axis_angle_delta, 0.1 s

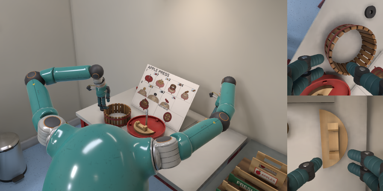R 631 -471 90, 6 11 -99, 85 -52 0, 39, tips 0 -29 145, 12 27 147, -12 27 147. L 478 145 171, 32 -7 -95, 95 -1 32, 34, tips 0 26 145, 12 -25 146, -12 -25 146. Base. Camera -626 -280 882, 86 17 -49, 21 -98 4

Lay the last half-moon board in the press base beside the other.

right position: -0.1 0.1 -1.5; rotation: 0.00 0.00 -1.00 0.5; gripper: 3.9; thumb: 0.0 0.0 0.0; index: 0.0 0.0 0.0; middle: 0.0 0.0 0.0
left position: 0.0 0.0 0.0; thumb: 0.0 0.0 0.0; index: 0.0 0.0 0.0; middle: 0.0 0.1 0.0
base: 0.0 0.0 0.0
